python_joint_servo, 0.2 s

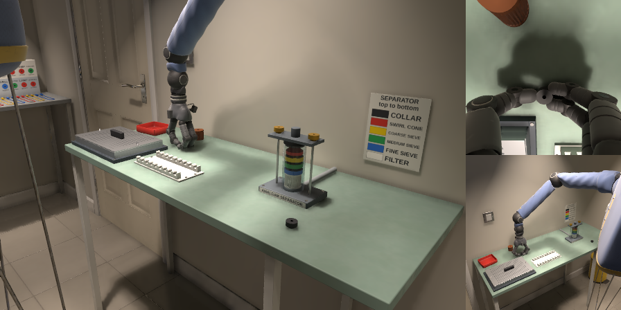R joints 85 32 -125 81 -52 1 -89, 811 -277 852, 0 1 -100, -64 -77 0, 15, tips 0 -21 158, 15 17 159, -15 16 159. Torso joints 932. Base. Camera -481 -652 1267, 94 12 -32, 13 -99 0
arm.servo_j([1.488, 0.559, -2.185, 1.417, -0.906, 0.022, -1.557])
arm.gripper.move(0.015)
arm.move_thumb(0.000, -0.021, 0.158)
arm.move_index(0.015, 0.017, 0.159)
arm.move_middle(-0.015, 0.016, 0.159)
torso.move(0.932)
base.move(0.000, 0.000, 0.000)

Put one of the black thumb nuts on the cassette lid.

arm.servo_j([1.502, 0.566, -2.180, 1.434, -0.918, 0.022, -1.551])
arm.gripper.move(0.001)
arm.move_thumb(0.000, -0.016, 0.156)
arm.move_index(0.015, 0.011, 0.157)
arm.move_middle(-0.015, 0.011, 0.157)
